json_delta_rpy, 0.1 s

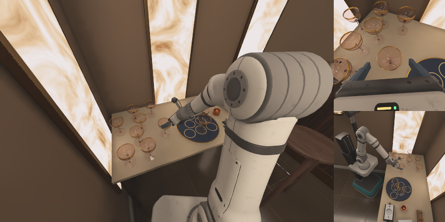R 524 164 152, 37 53 -76, 82 -57 0, 110. Base. Head 3 40. Camera 8 154 662, 77 3 -64, 4 -100 0

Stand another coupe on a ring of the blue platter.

{"arm": {"position": {"x": 4.6, "y": 6.4, "z": -8.6}}}
